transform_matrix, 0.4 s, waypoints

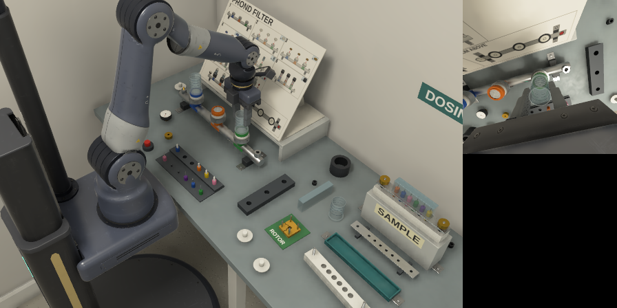R 462 13 942, 0 0 -100, 1 -100 0, 38. Base. Camera -233 -850 1892, 43 57 -70, 79 -61 -1
matrix: 1.000 0.008 -0.005 0.462 0.008 -1.000 -0.005 0.013 -0.005 0.005 -1.000 0.942; gripper: 0.038
base: 0.000 0.000 0.000

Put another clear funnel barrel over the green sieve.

matrix: 1.000 0.008 0.005 0.461 0.008 -1.000 -0.006 0.014 0.005 0.006 -1.000 0.941; gripper: 0.050
